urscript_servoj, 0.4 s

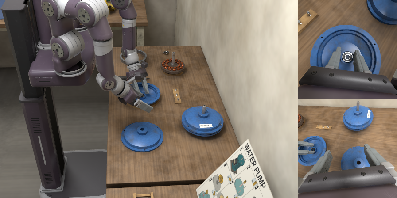R joints 37 -8 80 106 121 45 2, 359 -245 167, 67 25 -70, 35 -94 0, 94. L joints -16 31 73 76 133 38 -2, 372 -2 34, 27 -54 -79, -90 -45 0, 38. Torso joints 799. Base. Camera 261 -1403 1080, 8 79 -61, 100 -9 2
servoj([0.6491, -0.1361, 1.4035, 1.8422, 2.1149, 0.7834, 0.0346]) # right
rq_move(0) # right
servoj([-0.2715, 0.5489, 1.2778, 1.3290, 2.3252, 0.6654, -0.0272]) # left
rq_move(151) # left
set_torso([0.799])
set_base([0.000, 0.000, 0.0000])

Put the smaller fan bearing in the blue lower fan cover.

servoj([0.6485, -0.1327, 1.4045, 1.8384, 2.1153, 0.7832, 0.0347]) # right
servoj([-0.2701, 0.5530, 1.2760, 1.3273, 2.3220, 0.6640, -0.0249]) # left
rq_move(219) # left
set_base([0.000, 0.000, 0.0001])
